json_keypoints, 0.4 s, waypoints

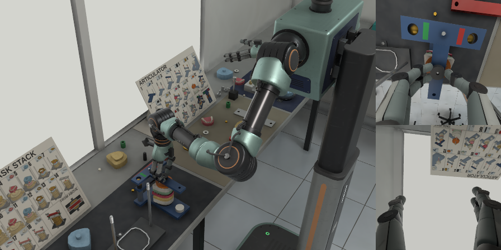R 474 -244 1135, 97 4 -25, -7 99 -12, 126, tips 0 -75 146, 12 74 147, -12 74 147. L 361 423 950, 0 0 -100, 3 -100 0, 22, tips 0 20 146, 12 -19 147, -12 -19 147. Base. Camera -378 1319 2019, 47 -66 -59, -82 -58 0
{"right": {"points": [357.4, -248.5, 1164.3, 478.6, -316.3, 1143.7, 468.6, -171.7, 1126.0], "thumb": [0.0, -74.9, 145.6], "index": [11.5, 73.6, 146.7], "middle": [-11.5, 73.6, 146.7]}, "left": {"points": [361.1, 423.1, 1070.3, 361.7, 402.2, 950.3, 360.6, 444.2, 950.3], "thumb": [0.0, 20.2, 145.7], "index": [11.5, -18.7, 147.1], "middle": [-11.5, -19.3, 147.2]}, "base": [0.0, 0.0, 0.000]}

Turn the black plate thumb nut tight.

{"right": {"points": [357.6, -249.3, 1164.8, 479.0, -316.9, 1143.6, 468.3, -172.3, 1125.5]}, "left": {"points": [360.7, 422.1, 1065.3, 359.9, 411.3, 945.3, 361.6, 433.3, 945.4], "thumb": [0.0, -17.3, 122.7], "index": [11.5, 10.8, 132.0], "middle": [-11.5, 11.2, 131.9]}, "base": [-0.1, 0.0, 0.000]}
